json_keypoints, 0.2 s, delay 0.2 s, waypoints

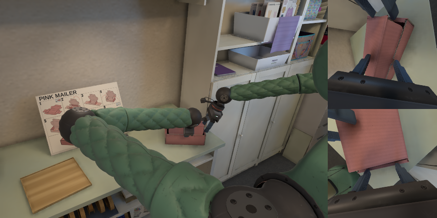R 803 -221 80, 15 31 -94, 90 -43 0, 70. L 798 -91 99, 61 -28 -75, -68 31 -67, 66. Base. Camera -66 473 782, 78 -39 -49, -42 -91 4
{"right": {"points": [785.6, -258.7, 192.4, 762.5, -201.5, 80.1, 843.7, -240.2, 79.7]}, "left": {"points": [724.8, -57.4, 188.2, 768.4, -77.4, 70.2, 826.6, -103.9, 127.3]}, "base": [0.0, 0.0, 0.000]}

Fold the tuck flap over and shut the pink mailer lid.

{"right": {"points": [784.6, -258.9, 189.5, 762.4, -201.1, 77.3, 843.4, -240.4, 77.1]}, "left": {"points": [736.8, -63.3, 195.6, 752.3, -70.3, 69.3, 821.6, -101.9, 108.7]}}
